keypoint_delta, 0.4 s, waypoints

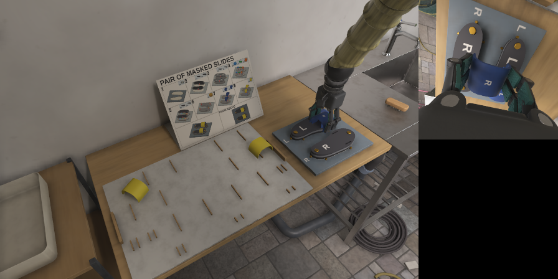R 383 734 791, -1 100 0, -49 0 87, 70. Base. Camera 853, -5 71 70, 100 7 0

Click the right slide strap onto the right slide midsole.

R579515480497500507507500493 B500500500
